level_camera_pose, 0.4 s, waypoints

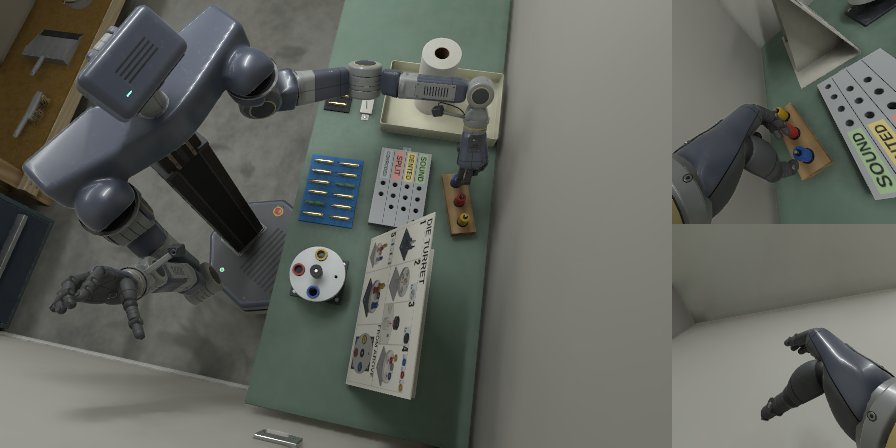R -384 655 93, 45 -50 -74, -40 -85 34, 96, tips 15 -12 123, 21 106 124, 4 106 125, -13 107 122, -28 104 102. L 287 1157 568, 1 100 0, 4 0 100, 40, tips 15 -19 125, 23 -74 126, 6 -74 125, -10 -40 66, -21 -39 60. Base. Camera 1271, -6 94 34, 100 6 0
R404664273545450426460415534096t500500500i500500500m500500500r500500500l500500500 L572789392501600500504500600040t500500500i500500500m500500500r500500500l500500500 B500500500

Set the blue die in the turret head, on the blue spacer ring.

L573791393500600500502500600040m500500501
